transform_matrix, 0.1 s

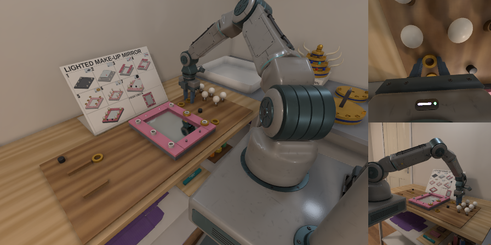R 584 -310 20, 0 -1 -100, -99 11 0, 37. Base. Camera 19 410 534, 52 -62 -59, -77 -64 0
matrix: -0.106 -0.994 0.001 0.584 -0.994 0.106 -0.008 -0.310 0.008 -0.002 -1.000 0.020; gripper: 0.037
base: 0.000 0.000 0.000

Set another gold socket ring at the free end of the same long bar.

matrix: -0.101 -0.995 0.004 0.585 -0.995 0.101 -0.003 -0.301 0.002 -0.005 -1.000 0.058; gripper: 0.027
